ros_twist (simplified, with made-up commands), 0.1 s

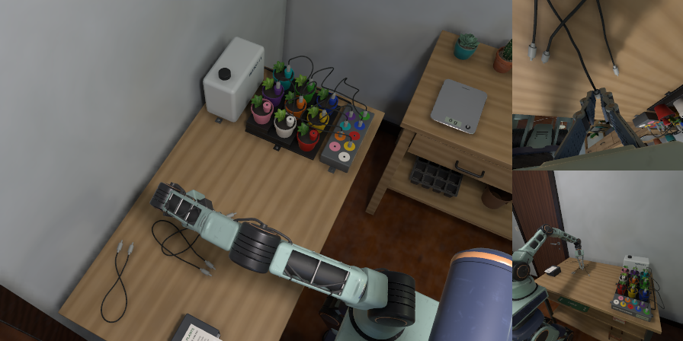R 547 -81 114, -36 -33 -87, 65 -76 3, 12. Base. Camera 179 416 1511, 22 -44 -87, -89 -46 0

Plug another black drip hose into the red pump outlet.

twist: {linear: {x: 0.088, y: 0.081, z: 0.220}, angular: {x: 0.58, y: -0.70, z: -0.02}}
gripper: {position: 0.000}
cmd_vel: {linear: {x: 0.000, y: 0.000}, angular: {z: 0.00}}
